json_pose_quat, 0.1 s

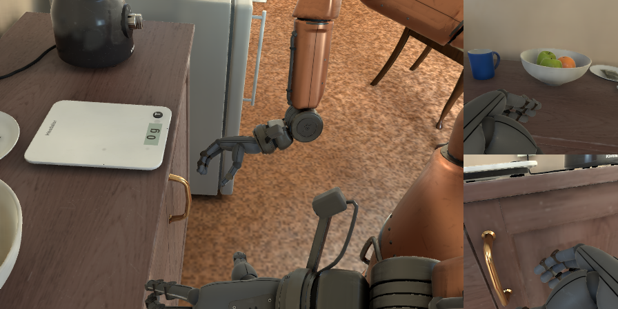R 475 -271 259, 55 60 -58, 74 -68 0, 44, tips 12 11 104, 18 68 105, 3 67 105, -10 69 102. L 526 81 464, 28 -74 -62, -94 -34 -2, 81, tips 13 10 103, 18 -89 104, 3 -89 105, -11 -90 102. Camera 545 310 845, -13 -73 -67, -99 11 7
{"right": {"position": [0.475, -0.271, 0.259], "rotation": [0.186, -0.814, -0.356, -0.419], "gripper": 0.044, "thumb": [0.012, 0.011, 0.104], "index": [0.018, 0.068, 0.105], "middle": [0.003, 0.067, 0.105], "ring": [-0.010, 0.069, 0.102]}, "left": {"position": [0.526, 0.081, 0.464], "rotation": [0.244, 0.735, -0.518, 0.364], "gripper": 0.081, "thumb": [0.013, 0.010, 0.103], "index": [0.018, -0.089, 0.104], "middle": [0.003, -0.089, 0.105], "ring": [-0.011, -0.090, 0.102]}}

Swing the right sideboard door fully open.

{"right": {"position": [0.481, -0.265, 0.257], "gripper": 0.034, "thumb": [0.013, 0.024, 0.103], "index": [0.018, 0.061, 0.105], "middle": [0.003, 0.064, 0.104], "ring": [-0.010, 0.065, 0.102]}}
